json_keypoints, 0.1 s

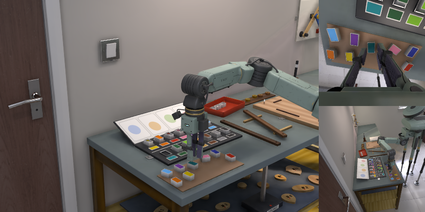R 493 449 46, 0 0 -100, 30 -95 0, 27. Base. Camera -502 1251 685, 78 -52 -34, -56 -83 -1
{"arm": {"points": [493.0, 449.3, 166.3, 485.9, 471.5, 46.3, 500.2, 426.9, 46.3]}, "base": [0.0, 0.0, 0.000]}

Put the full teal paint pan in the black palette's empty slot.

{"arm": {"points": [493.3, 450.8, 158.2, 486.1, 473.1, 38.2, 500.4, 428.4, 38.2]}, "base": [-0.1, 0.1, 0.000]}
